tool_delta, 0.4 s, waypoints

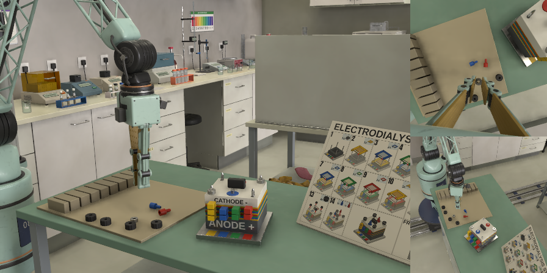R -190 426 1288, -2 100 1, 48 2 -88, 19. Base. Camera 1397, -1 23 97, 100 3 0

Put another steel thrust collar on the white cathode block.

R583610441499501500496 B500500500
